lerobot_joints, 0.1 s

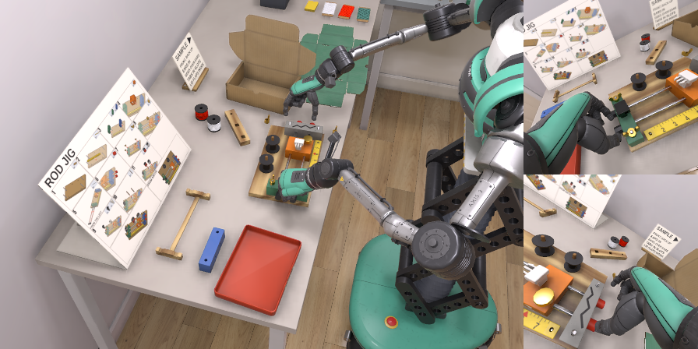R joints 33 43 -54 95 31 -51 50, 514 -156 72, -2 18 -98, 100 3 -1, 50, tips 15 2 125, 15 90 126, 6 43 75, -10 40 66, -22 39 59. L joints 28 52 -57 107 25 -48 66, 461 157 74, 1 -26 -97, -100 -4 0, 15, tips 15 -25 125, 15 -68 126, 6 -44 74, -10 -40 66, -21 -39 59. Torso joints 377. Base. Camera 315 1056 1157, 17 -64 -75, -96 -27 1
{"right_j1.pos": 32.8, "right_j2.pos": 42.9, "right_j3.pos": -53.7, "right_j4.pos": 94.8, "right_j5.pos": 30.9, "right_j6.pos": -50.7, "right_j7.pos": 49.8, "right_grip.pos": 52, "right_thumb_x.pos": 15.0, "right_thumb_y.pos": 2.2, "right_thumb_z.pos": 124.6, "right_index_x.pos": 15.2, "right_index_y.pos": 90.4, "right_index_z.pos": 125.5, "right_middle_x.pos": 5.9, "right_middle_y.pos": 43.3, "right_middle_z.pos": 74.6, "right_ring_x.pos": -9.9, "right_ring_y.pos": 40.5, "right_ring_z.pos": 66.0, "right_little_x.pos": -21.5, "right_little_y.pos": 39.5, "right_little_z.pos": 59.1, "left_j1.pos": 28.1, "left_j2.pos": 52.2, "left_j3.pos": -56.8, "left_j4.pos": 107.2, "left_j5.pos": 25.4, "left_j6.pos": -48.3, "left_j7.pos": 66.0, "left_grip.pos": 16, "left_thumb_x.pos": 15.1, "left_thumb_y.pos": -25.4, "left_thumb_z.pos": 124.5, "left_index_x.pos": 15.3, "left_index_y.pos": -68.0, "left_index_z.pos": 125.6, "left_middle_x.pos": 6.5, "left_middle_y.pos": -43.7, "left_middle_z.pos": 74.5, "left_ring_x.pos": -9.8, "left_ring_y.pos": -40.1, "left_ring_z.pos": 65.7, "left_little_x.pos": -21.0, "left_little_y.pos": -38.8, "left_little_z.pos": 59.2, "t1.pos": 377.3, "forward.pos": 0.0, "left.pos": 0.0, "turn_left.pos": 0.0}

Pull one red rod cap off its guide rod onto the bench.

{"right_j1.pos": 31.1, "right_j2.pos": 44.3, "right_j3.pos": -53.2, "right_j4.pos": 97.1, "right_j5.pos": 31.0, "right_j6.pos": -50.2, "right_j7.pos": 51.0, "right_grip.pos": 37, "right_thumb_x.pos": 15.0, "right_thumb_y.pos": 13.2, "right_thumb_z.pos": 124.6, "right_index_x.pos": 15.2, "right_index_y.pos": 79.4, "right_index_z.pos": 125.6, "right_middle_x.pos": 5.8, "right_middle_y.pos": 43.0, "right_middle_z.pos": 74.8, "right_ring_x.pos": -9.9, "right_ring_y.pos": 40.5, "right_ring_z.pos": 66.0, "right_little_x.pos": -21.3, "right_little_y.pos": 39.5, "right_little_z.pos": 59.2, "left_j1.pos": 28.1, "left_j2.pos": 52.2, "left_j3.pos": -56.8, "left_j4.pos": 107.2, "left_j5.pos": 25.4, "left_j6.pos": -48.3, "left_j7.pos": 66.1, "left_grip.pos": 16, "left_thumb_x.pos": 15.4, "left_thumb_y.pos": -25.3, "left_thumb_z.pos": 124.3, "left_index_x.pos": 15.2, "left_index_y.pos": -67.8, "left_index_z.pos": 125.6, "left_middle_x.pos": 6.4, "left_middle_y.pos": -43.8, "left_middle_z.pos": 74.7, "left_ring_x.pos": -9.9, "left_ring_y.pos": -39.8, "left_ring_z.pos": 65.1, "left_little_x.pos": -21.5, "left_little_y.pos": -38.8, "left_little_z.pos": 59.5, "t1.pos": 377.3, "forward.pos": 0.1, "left.pos": -0.1, "turn_left.pos": 0.0}
